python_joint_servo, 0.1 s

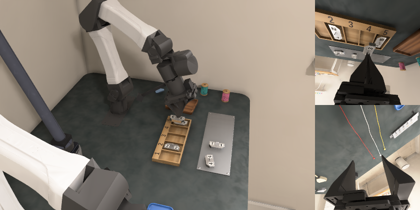R joints -7 -6 113 55 84 24, 346 -302 114, 33 6 -94, 48 85 22, 75. L joints 17 -19 133 40 98 16, 304 238 73, 46 1 -89, -1 100 1, 1. Camera 440 -548 691, -21 78 -59, 97 26 0
right.servo_j([-0.128, -0.108, 1.964, 0.957, 1.472, 0.427])
right.gripper.move(0.075)
left.servo_j([0.301, -0.333, 2.315, 0.704, 1.719, 0.279])
left.gripper.move(0.001)

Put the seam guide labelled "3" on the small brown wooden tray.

left.servo_j([0.079, -0.400, 2.316, 0.750, 1.614, 0.087])
left.gripper.move(0.000)
